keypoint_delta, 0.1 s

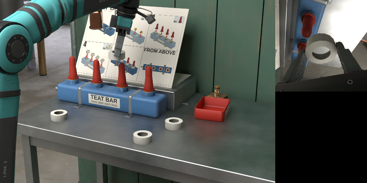R -71 361 1478, -24 97 0, 4 1 -100, 55. Camera 583, 0 32 95, 100 1 0

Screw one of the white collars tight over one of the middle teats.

R511510540479500461531499489
